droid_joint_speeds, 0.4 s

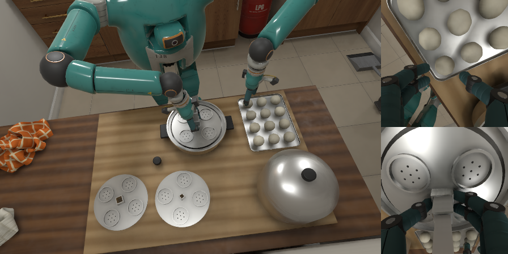R joints 105 45 -89 102 95 -59 -91, 456 9 81, 4 27 -96, -98 18 1, 28, tips 0 -26 145, 12 20 146, -12 20 146. L joints 109 77 -104 121 -85 66 23, 407 245 75, 0 1 -100, 76 -65 -1, 46, tips 0 32 145, 12 -31 146, -12 -31 146. Torso joints 455. Base. Camera 887 -83 805, -50 8 -86, 27 96 -7

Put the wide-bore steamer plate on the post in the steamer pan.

[0.00, 0.00, 0.00, 0.01, 0.00, 0.00, 0.00, 0.69, 0.000, -0.024, 0.003, 0.000, 0.028, 0.002, 0.000, 0.025, 0.003, -0.17, -0.09, -0.04, -0.05, -0.16, -0.15, 0.03, 0.71, 0.000, -0.012, 0.000, 0.000, 0.012, 0.000, 0.000, 0.012, 0.000, 0.000, 0.000, 0.000, 0.000]
